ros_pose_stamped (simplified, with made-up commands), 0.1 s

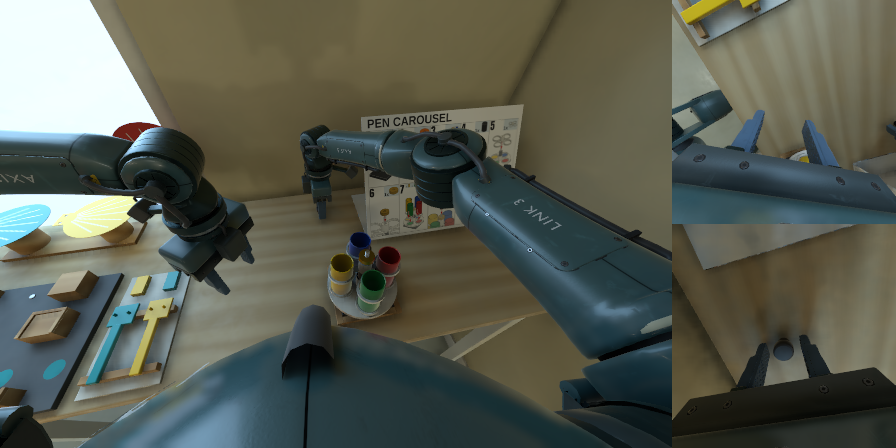R 593 -4 19, 1 0 -100, -100 -10 -1, 43. L 326 148 133, 1 -1 -100, 88 -48 1, 54. Base. Head -5 47. Camera 109 -7 471, 68 -6 -73, -9 -100 0
right_pose: {position: {x: 0.5929, y: -0.0045, z: 0.0189}, orientation: {x: -0.740, y: 0.672, z: -0.003, w: 0.005}}
right_gripper: {position: 0.0432}
left_pose: {position: {x: 0.3256, y: 0.1483, z: 0.1334}, orientation: {x: 0.861, y: 0.509, z: 0.000, w: 0.005}}
left_gripper: {position: 0.0538}
base: {forward: 0.0000, left: 0.0000, turn_left: 0.000}
head: {pan: -0.086, tilt: 0.820}

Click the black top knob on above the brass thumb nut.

right_pose: {position: {x: 0.5939, y: -0.0046, z: 0.0199}, orientation: {x: -0.740, y: 0.672, z: -0.003, w: 0.006}}
right_gripper: {position: 0.0142}
left_pose: {position: {x: 0.3255, y: 0.1481, z: 0.1332}, orientation: {x: 0.861, y: 0.509, z: 0.000, w: 0.005}}
head: {pan: -0.084, tilt: 0.819}
